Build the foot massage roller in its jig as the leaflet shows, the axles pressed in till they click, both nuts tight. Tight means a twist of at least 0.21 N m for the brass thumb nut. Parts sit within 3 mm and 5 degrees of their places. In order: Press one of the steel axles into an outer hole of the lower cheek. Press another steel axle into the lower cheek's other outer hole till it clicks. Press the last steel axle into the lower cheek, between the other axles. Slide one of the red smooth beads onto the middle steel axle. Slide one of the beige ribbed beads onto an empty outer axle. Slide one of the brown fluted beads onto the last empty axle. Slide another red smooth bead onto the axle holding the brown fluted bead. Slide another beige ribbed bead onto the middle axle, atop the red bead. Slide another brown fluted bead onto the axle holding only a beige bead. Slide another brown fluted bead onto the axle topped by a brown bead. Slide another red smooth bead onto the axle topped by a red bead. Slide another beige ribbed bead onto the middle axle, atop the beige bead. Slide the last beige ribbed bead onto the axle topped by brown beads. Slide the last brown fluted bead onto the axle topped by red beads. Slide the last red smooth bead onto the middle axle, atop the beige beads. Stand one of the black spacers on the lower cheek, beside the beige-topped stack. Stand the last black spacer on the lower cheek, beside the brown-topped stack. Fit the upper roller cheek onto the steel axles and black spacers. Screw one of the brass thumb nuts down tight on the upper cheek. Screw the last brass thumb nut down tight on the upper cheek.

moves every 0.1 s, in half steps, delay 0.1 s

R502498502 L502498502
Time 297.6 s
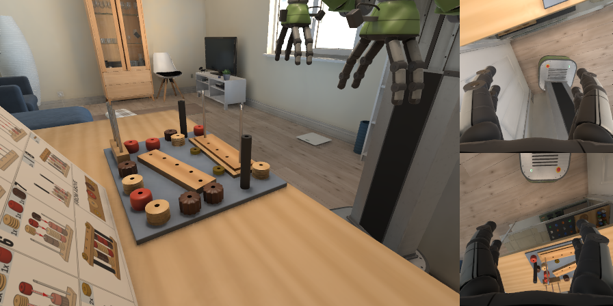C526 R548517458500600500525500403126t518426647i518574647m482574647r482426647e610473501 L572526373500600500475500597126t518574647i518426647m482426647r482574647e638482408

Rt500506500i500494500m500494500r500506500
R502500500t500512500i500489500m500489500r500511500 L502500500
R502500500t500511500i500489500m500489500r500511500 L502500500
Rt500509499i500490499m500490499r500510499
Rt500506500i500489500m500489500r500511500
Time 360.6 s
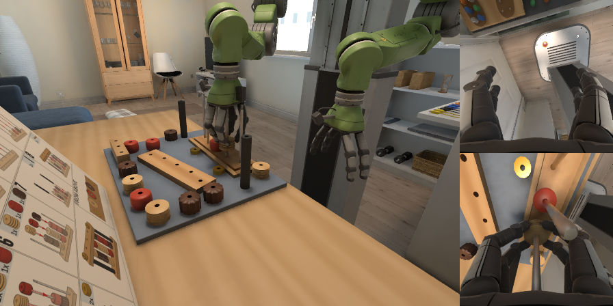C526 R498562394500600500565500576016t519484645i518516646m482518645r482482645e523505466 L568574389500600500470500595126t518574647i518426647m482426647r482574647e632490426

Rt499507497i502489496m502487495r502514495
Ri502489496m502487495r502514495
Rt499506498i501491497m501490497r501511496
Rt500502499i500497499m500496499r500504499
R500498500t500499500i500501500m500501500r500499500
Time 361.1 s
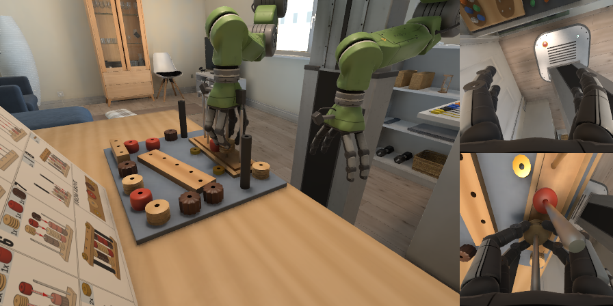C526 R498562394500600500565500576017t518483646i518517646m482518646r482482646e523505466 L568574389500600500470500595126t518574647i518426647m482426647r482574647e632490426

hold
R500492500t500499500i500501500m500501500r500499500
R498464500t500498500i500502500m500502500r500498500
R494434500t500494500i500507500m500506500r500494500
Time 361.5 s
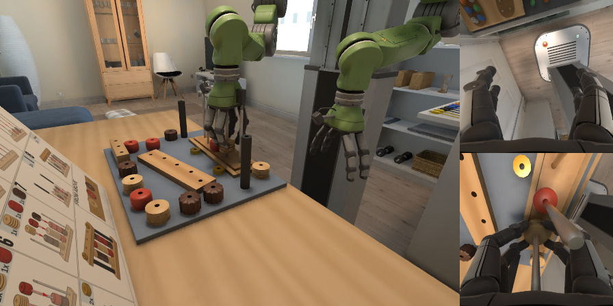C526 R498562394500600500565500576021t519482646i518518646m482520646r482480646e523504466 L568574389500600500470500595126t518574647i518426647m482426647r482574647e632490426

R490416498t500489500i500512500m500511500r500489500
R486404496m500510500r500492500
R484404496i500505500m500505500
R476416494
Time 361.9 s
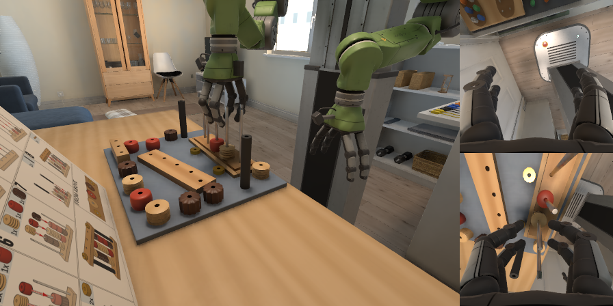C526 R495542393500600499565501576043t519471646i518530646m482530646r482470646e522496463 L568574389500600500470500595126t518574647i518426647m482426647r482574647e632490426

R458450489t500500501m500499501
R438488483
R422520477
R414540475e460500463
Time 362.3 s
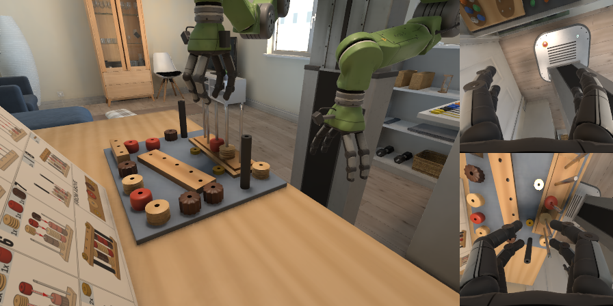C526 R485534390500600500565500576044t519470647i518530646m482530647r482470646e516492455 L568574389500600500470500595126t518574647i518426647m482426647r482574647e632490426

R412548475
R414548475
R414546475498502502500
R414546477
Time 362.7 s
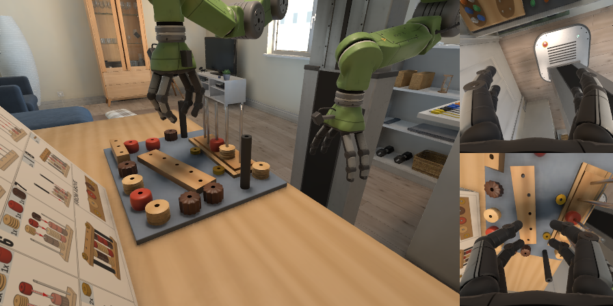C526 R468543385501600501565499576044t519470647i518530646m482530647r482470646e508491449 L568574389500600500470500595126t518574647i518426647m482426647r482574647e632490426

R414548477
R416546477
R424544477
R436540481
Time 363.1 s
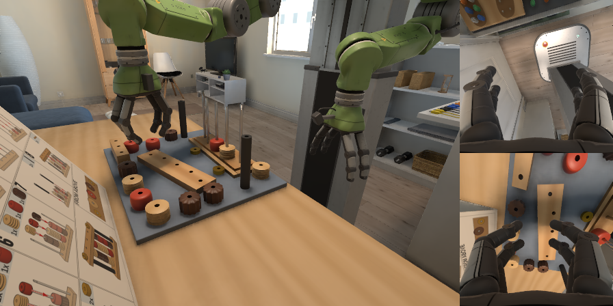C526 R447555379501600501565498576043t519470647i518530646m482530647r482470646e493488437 L568574389500600500470500595126t518574647i518426647m482426647r482574647e632490426

R456534487
R476526494
R490514498
hold
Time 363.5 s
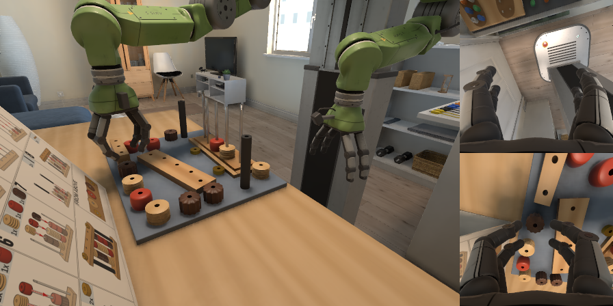C526 R438561376501600501565499576043t519470647i518530646m482530647r482470646e488485433 L568574389500600500470500595126t518574647i518426647m482426647r482574647e632490426

hold
hold
hold
R502516502t500506500i500495501m500494500r500505501
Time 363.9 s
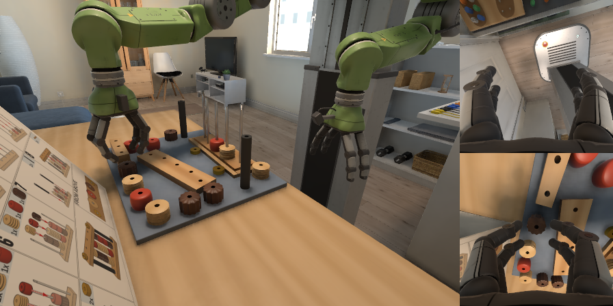C526 R438562376500600500566500576043t519470647i518530646m482530647r482470646e488486433 L568574389500600500470500595126t518574647i518426647m482426647r482574647e632490426

R502532502t500512500i500489501m500488500r500510501
R502538502t500512500i500488500m500487500r500511500
R500532502t500506500i500494500m500494500r500506500
R502524502t500503500i500495500m500496500r500506500
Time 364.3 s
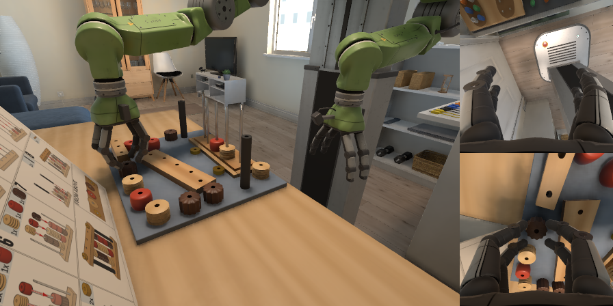C526 R438569376500600500566500576022t519482647i518520647m482519647r482479647e487486432 L568574389500600500470500595126t518574647i518426647m482426647r482574647e632490426

R502514502t500504498i500495498m500494498r500504498
Rt500508497i500489496m500488496r500510497
Rt499509496i500488495m500486495r500510496
Rt499510497i500487496m500486495r500511496
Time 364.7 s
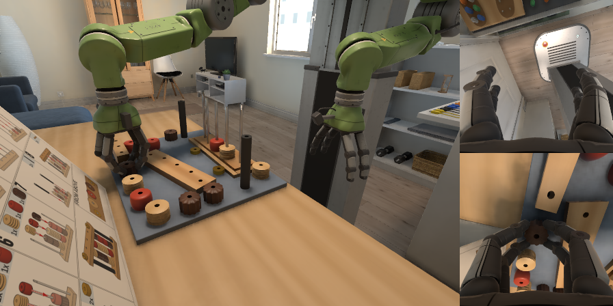C526 R438571376500600500566500576018t519483646i518517646m482517647r482482646e486486432 L568574389500600500470500595126t518574647i518426647m482426647r482574647e632490426

Rt499510496i500487495m500485494r500512495
Rt500511496i500485495m500484494r500513495
Rt500512495i500484494m500483493r500514495
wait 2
R504470504
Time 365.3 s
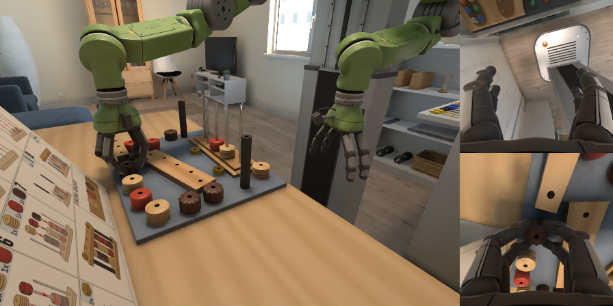C526 R438571376500600500565500576017t519484646i518517646m482517646r482483646e486486432 L568574389500600500470500595126t518574647i518426647m482426647r482574647e632490426

R512442510500502500500m500483493r500515494
R530432528500508500500
R551434547500514500500
R563438557500516500500
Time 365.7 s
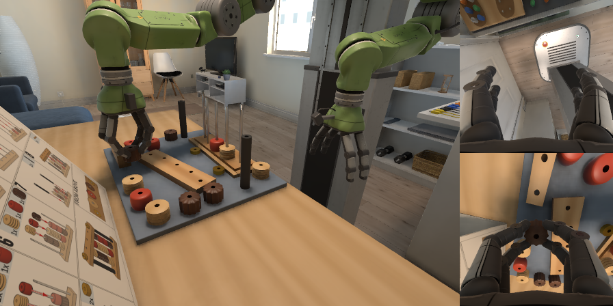C526 R444558381499600499570501572017t520484646i518517646m482517646r482483646e495492441 L568574389500600500470500595126t518574647i518426647m482426647r482574647e632490426

R567444561502516498500
R567446561502516498500
R565446559502516498500t499512495i500483493
R565446559504516496500
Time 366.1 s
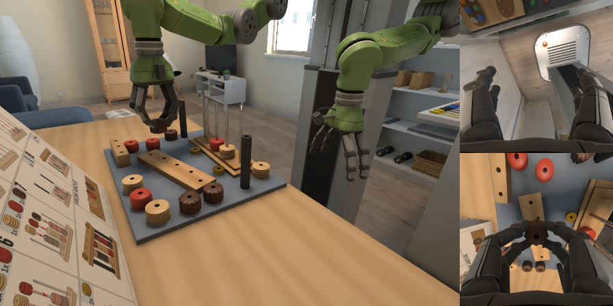C526 R457547393499600498577502564017t520484646i518517646m482517646r482483646e504495451 L568574389500600500470500595126t518574647i518426647m482426647r482574647e632490426

R565446559504516496500
R565446559502516498500
R567448559502516498500
R561458555502516498500
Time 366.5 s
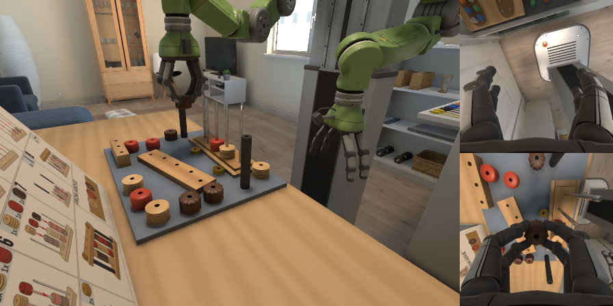C526 R471535406499600499584502554017t519484646i518517646m482517646r482483646e516494464 L568574389500600500470500595126t518574647i518426647m482426647r482574647e632490426

R553470549502514498500
R542486537504510498500
R530498526504508498500
R516502514
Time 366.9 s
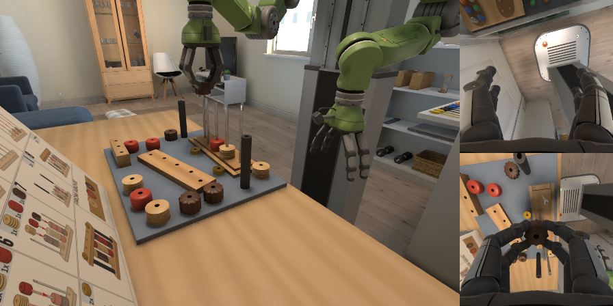C526 R482530415499600499589501546017t519484646i518517646m482517646r482483646e524492474 L568574389500600500470500595126t518574647i518426647m482426647r482574647e632490426

R504500504
R500500500500500498500i501483493m501482492r501515494
hold
hold
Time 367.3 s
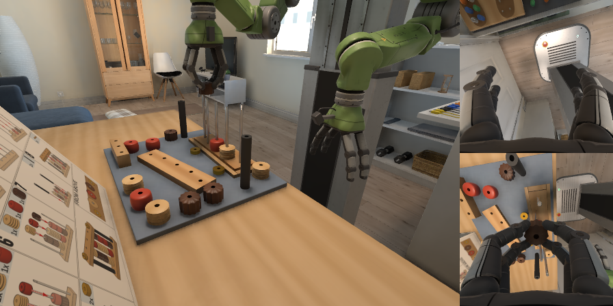C526 R483530416500600500589500545017t519484646i518517646m482516646r482483646e525492476 L568574389500600500470500595126t518574647i518426647m482426647r482574647e632490426

R500506500t499509497i501488496m501488496r501510497
R500514500i501488496m501488496r501510497e502500504
R500518502i501488496m501488496r501510497e504498506
R500522502i501489496m501488496r501510497e504504506
